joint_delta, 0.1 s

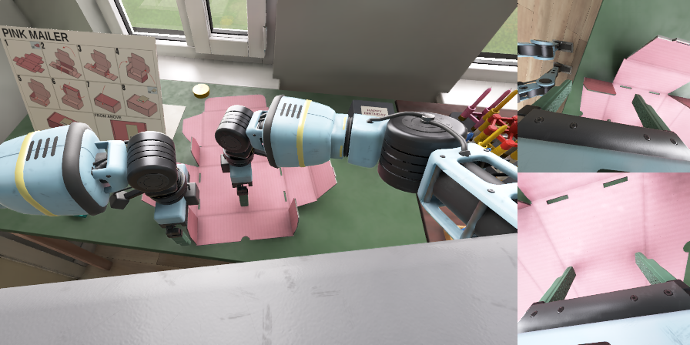R joints 89 7 -93 71 70 -78 -22, 498 0 24, 0 0 -100, -100 1 0, 108. L joints 93 36 -95 116 68 -82 -9, 394 130 83, 1 0 -100, 100 -1 1, 110. Torso joints 445. Base. Head -6 58. Camera 160 -7 604, 53 -6 -85, -10 -99 0

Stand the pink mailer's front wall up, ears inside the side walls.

R494496497493492509501500 L470491486467468526489500
